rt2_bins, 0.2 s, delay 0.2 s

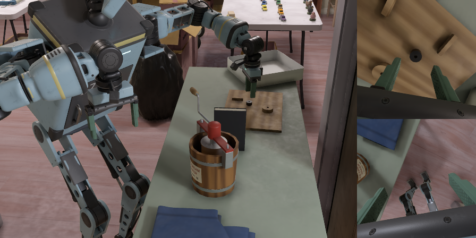R 440 -220 307, 0 0 -100, -31 -95 0, 110. L 336 596 76, 1 0 -100, -79 61 -1, 55. Base. Camera 1277 -840 902, -60 63 -49, 73 68 -3

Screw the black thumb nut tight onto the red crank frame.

0 128 128 128 128 128 128 0 128 128 128 128 128 128 127 128 128 128
